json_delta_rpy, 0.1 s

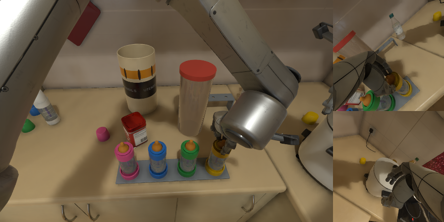R 504 -362 283, 0 0 -100, 26 -97 0, 49, tips 13 18 134, 26 84 135, 7 84 135, -11 44 71. L 455 -107 149, 2 -1 -100, -100 -5 -2, 35, tips 14 -22 134, 25 -73 135, 6 -73 134, -11 -44 67. Base. Head 10 42. Camera 134 12 547, 73 12 -67, 17 -99 0

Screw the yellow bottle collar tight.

{"right": {"grip": 0.47}, "left": {"position": {"x": 0.2, "y": -0.2, "z": -0.4}, "rotation": {"roll": -0.1, "pitch": 0.1, "yaw": -4.5}, "grip": 0.20}}
